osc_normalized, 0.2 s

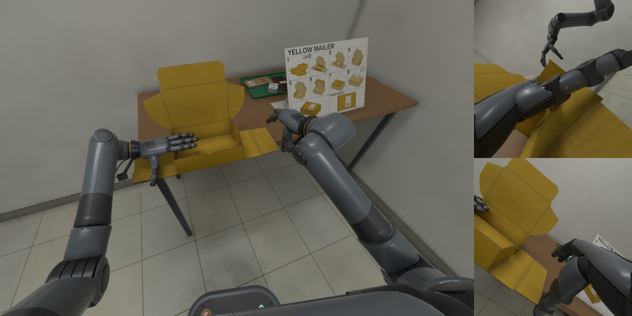R 574 -204 854, 38 10 -92, 90 21 39, 96, tips 17 -10 123, 29 103 124, 6 104 125, -18 104 121. L 607 156 743, 26 -50 -82, -7 84 -54, 96, tips 123 0 32, 34 -149 88, 6 -155 99, -22 -143 98. Base. Head -7 49. Camera 125 -10 1260, 66 -8 -75, -12 -99 0

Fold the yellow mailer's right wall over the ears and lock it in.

[0.000, 0.000, 0.000, 0.000, 0.000, 0.000, -1.00, 0.000, 0.000, 0.000, 0.000, 0.000, 0.000, 0.000, 0.000, 0.000, 0.000, 0.000, 0.000, 0.013, 0.001, 0.003, 0.001, -0.037, 0.001, -1.00, 0.000, 0.000, 0.000, -0.004, -0.001, 0.002, 0.000, 0.000, 0.000, -0.005, -0.029, -0.043, 0.000, 0.000, 0.001, 0.000, 0.000]
